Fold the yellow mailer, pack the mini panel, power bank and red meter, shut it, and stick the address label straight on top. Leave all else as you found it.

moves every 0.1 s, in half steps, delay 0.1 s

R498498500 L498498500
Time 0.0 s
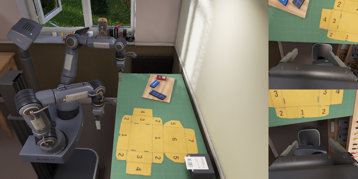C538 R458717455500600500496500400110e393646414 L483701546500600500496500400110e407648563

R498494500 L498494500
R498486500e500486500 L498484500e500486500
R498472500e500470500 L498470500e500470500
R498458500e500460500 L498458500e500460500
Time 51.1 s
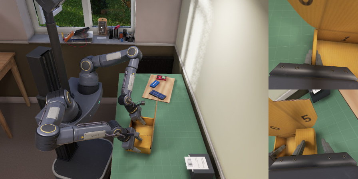C538 R515745433559579516484530406058e416674392 L526763494559580491486500401009e505666558

R499504506498500500500
hold
hold
hold
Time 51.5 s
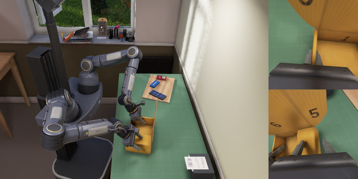C538 R516747439561579512484526405064e419675392 L526763494559580491486500401009e505666558

R500500500
hold
hold
R502512514483500503478
R506522525468498507500
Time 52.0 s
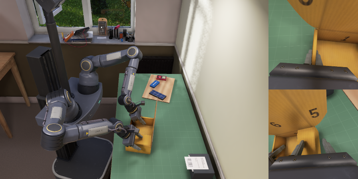C538 R516747439560579512484526405064e419674393 L526763494559580491486500401009e505666558

R506524523464498506500
R503524509469500505500
R500528502479500502500
R499530506494500501500
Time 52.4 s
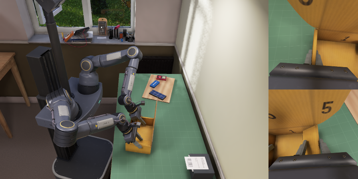C538 R517753442557581491484501401043e431674397 L526763494559580491486500401009e505666557

R498536502491500503500
R498536498485500505490
R499532496483500503477
R498526500487498502490
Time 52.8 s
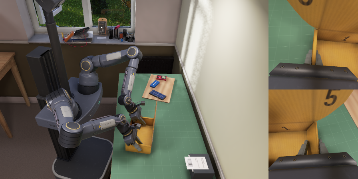C538 R516759440556581482483490402031e436677398 L526763494559580492486500401009e505666557

R497522504495498503490
R496518499500500502490
R496512497504502501490
R496508497506502501490
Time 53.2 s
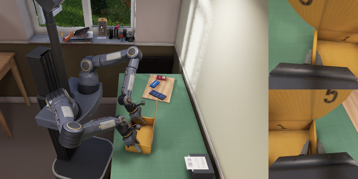C538 R516761438556581481485488402023e437678398 L526763494559580491486500401009e505666558

R500504502514500498490e480514488
R501502504519500497491
R499502504513502498492
hold
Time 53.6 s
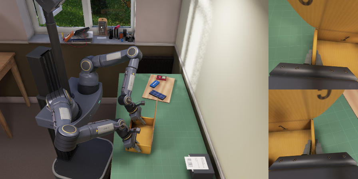C538 R516761439557582490485499401013e432680396 L526763494559580491486500401009e505666558

hold
hold
L497522506
hold
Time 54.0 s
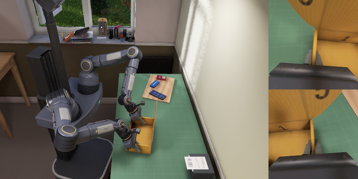C538 R516761438557582491484500401010e431680395 L526763494559580491486500401009e505666558

hold
R499500504500500500496
hold
hold
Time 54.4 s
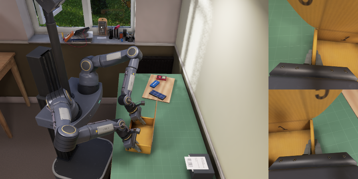C538 R516761438557582491484500401010e431680395 L526763494559580492486500401009e505666557

hold
hold
hold
hold
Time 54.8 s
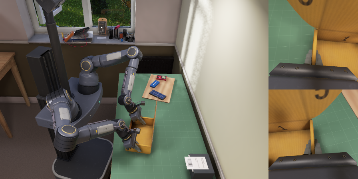C538 R516761438557582491484500401009e431680395 L526763494559580492486500401009e505666557

hold
hold
hold
R501502506
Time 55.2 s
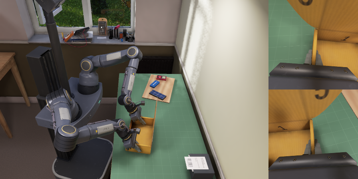C538 R516761438557582490484500401008e431680395 L526763494559580492486500401009e505666557

R501504506
hold
hold
R501510504
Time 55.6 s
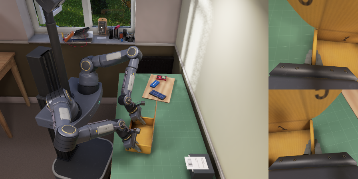C538 R516761438557582490484500401008e431680395 L526763494559580492486500401009e505666557

R501516504
R501524504501500496500
R502530502499500492500
R502534500499500492500
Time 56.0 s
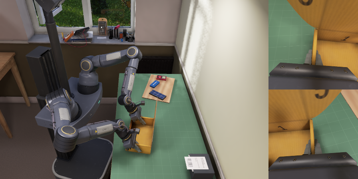C538 R516762438558581490484500401009e431681395 L526763494559580491486500401009e505666557

R502538500501500494500
R502538500501500494500
R502536500501500496508
hold
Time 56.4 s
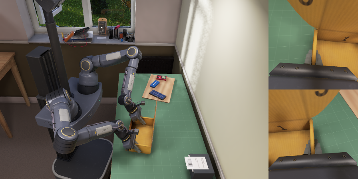C538 R516763438561579490484499401009e430683395 L526763494559580491486500401009e505666557

hold
hold
hold
hold
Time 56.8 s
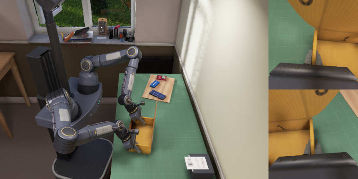C538 R516763438560580490484499401010e431683395 L526763494559580491486500401009e505666557

hold
R504532499500500490510
R504536499
hold
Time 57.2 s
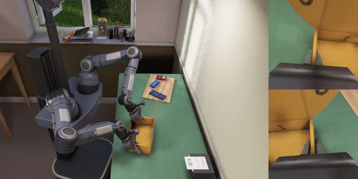C538 R516763438560579490484500401019e431683395 L526763494559580491486500401009e505666557

hold
R502520500500502498500 L495516503499502496511
R500508502501502506500 L494510501500504500500
R502502502500500502500
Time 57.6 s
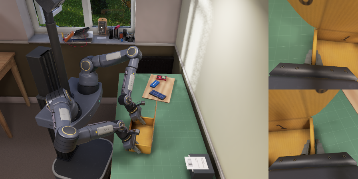C538 R516764438556582491484500401019e431682395 L526763494558581491485500401009e505666558

hold
R502502500
hold
hold
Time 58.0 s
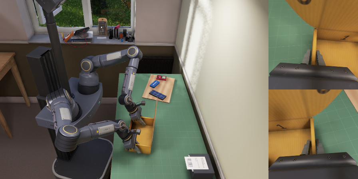C538 R516763439556583491484500401019e432681396 L525763493557582490484500401020e505666558

hold
R477470504 L472472509
R456438509 L447436513
R446420509498500500500 L442410518
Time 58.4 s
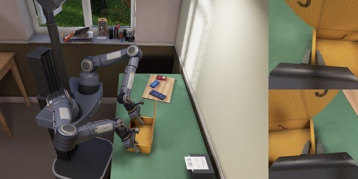C538 R513759439556582491484500401019e430679395 L522759494557582491484500401020e504664559

R447422503497496504508 L452412528500500498500
R454428484496486510500e438410516 L485432554503504505500e472442568
R464430463493478515500e433410525 L517450580505508509540e470450602
R473434445491476519500e437424526 L535464593506512513540e462454615
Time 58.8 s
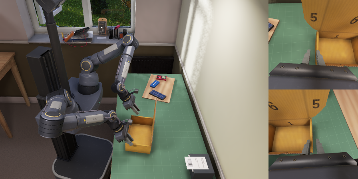C538 R503745438554584492489498401019e419660397 L514744500557582490483501402020e498649567

R479440433489476518500e442448520 L540472596505512515540e455460610
R482444428491474517500e450474510 L540480596507512516540e452468599
R482444428491474519500e459490503 L538488598507512516540
R480444426489474518500e468498498 L537496600507514517540
